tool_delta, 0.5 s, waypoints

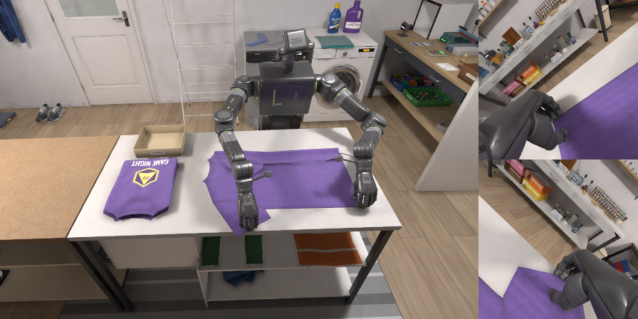R 25 910 669, 0 100 -1, 19 -1 -98, 26, tips 15 26 124, 21 67 125, 4 67 125, -12 67 122, -28 70 109. L 478 909 766, 0 100 -2, -1 2 100, 26, tips 15 -27 124, 21 -68 125, 4 -68 125, -13 -68 122, -28 -70 109. Base. Camera 925, -2 65 76, 100 3 0

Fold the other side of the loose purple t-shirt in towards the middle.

R500498502500500500486t501513497i500494499m500497499r500495500l500495500 L500502502500500500486t501487497i500506499m500503499r500505500l500505500 B500500500
